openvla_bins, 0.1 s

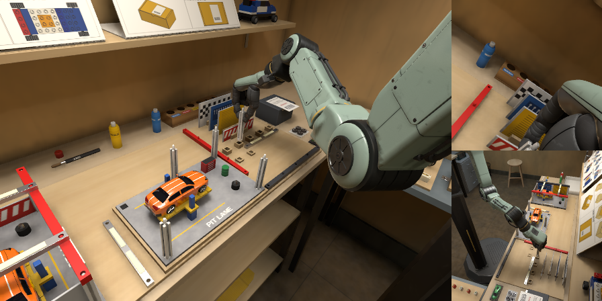R 55 -110 800, -12 79 60, -64 -52 56, 0, tips 19 43 148, 22 71 150, 8 53 78, -13 50 70. Base. Camera 1292, 8 -82 -57

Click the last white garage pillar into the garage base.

128 118 121 128 128 128 0 128 128 128 128 128 128 128 129 127 128 128 128 128 128 128
